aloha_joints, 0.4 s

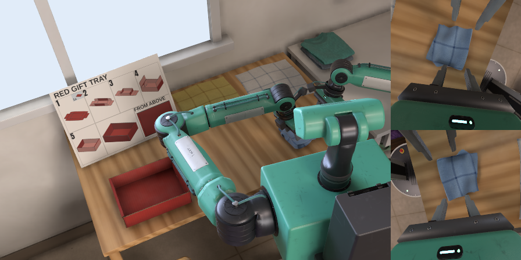R joints 83 55 -78 117 99 -84 -37, 501 -199 830, -5 28 -96, 99 15 -1, 45. L joints 87 17 -84 111 84 -80 22, 469 -81 832, 6 -27 -96, -95 -30 2, 45. Torso joints 454. Base. Camera -546 412 2040, 68 -10 -72, -24 -97 -9
[1.523, 0.290, -1.469, 1.935, 1.471, -1.399, 0.384, 0.41, 1.445, 0.966, -1.368, 2.040, 1.730, -1.464, -0.651, 0.41, 0.454, 0.000, 0.000, 0.000]

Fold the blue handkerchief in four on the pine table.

[1.488, 0.280, -1.497, 1.935, 1.438, -1.358, 0.269, 0.41, 1.433, 0.948, -1.428, 2.089, 1.685, -1.396, -0.611, 0.41, 0.450, 0.000, 0.000, 0.000]
